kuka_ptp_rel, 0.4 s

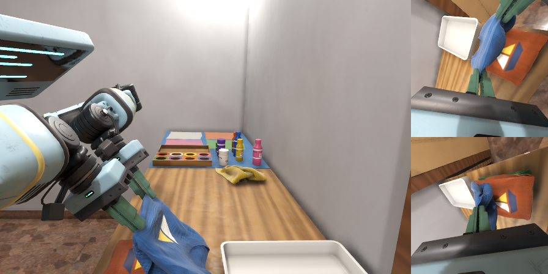R joints 145 33 -96 127 -112 79 13, 502 -69 182, 62 15 -77, -78 12 -61, 3. L joints 145 29 -95 125 69 -79 14, 502 51 183, 62 -14 -77, -79 -12 -60, 6. Torso joints 305. Base. Camera 617 -538 455, 2 98 -22, 100 -2 2

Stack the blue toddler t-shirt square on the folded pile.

R: PTP_REL {A1 -1.02, A2 -0.06, A3 -1.37, A4 4.10, A5 -2.28, A6 0.72, A7 4.35}
R: GRIP(2.0)
L: PTP_REL {A1 -1.29, A2 -0.40, A3 -0.94, A4 3.85, A5 -2.11, A6 -0.91, A7 4.37}
L: GRIP(0.0)
